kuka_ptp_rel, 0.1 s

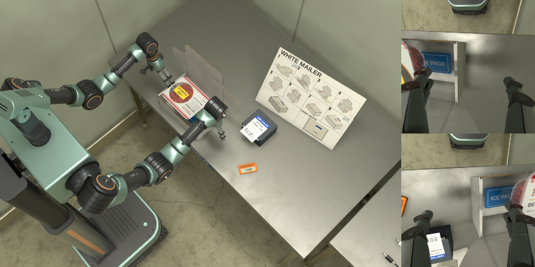R joints 38 -4 68 7 -104 -86, 612 -168 947, 3 17 -99, 1 99 17, 126, tips 0 -75 145, 12 74 147, -12 74 147. L joints 37 -5 69 6 -103 -85, 612 162 946, 4 -17 -99, -1 99 -17, 126, tips 0 76 145, 12 -74 147, -12 -73 147. Torso joints 808. Base. Camera 97 -760 2672, 24 32 -92, 74 -67 -4

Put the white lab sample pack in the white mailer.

; hold
